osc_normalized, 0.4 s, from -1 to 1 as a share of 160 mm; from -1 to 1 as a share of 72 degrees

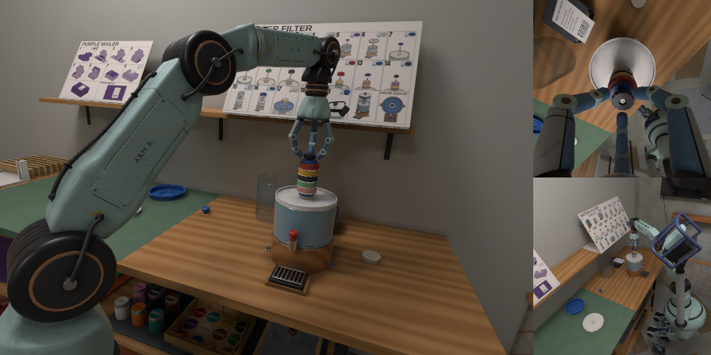R 490 -242 329, -1 1 -100, -99 -11 1, 41, tips 0 -28 146, 25 14 146, -25 14 146. Base. Camera -274 -387 484, 90 32 -29, 34 -94 5

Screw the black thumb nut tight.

[0.000, 0.000, 0.000, 0.007, -0.005, 0.689, 0.40, 0.000, -0.005, 0.007, 0.000, 0.000, 0.000, -0.001, 0.003, 0.006, 0.000, 0.000, 0.000]
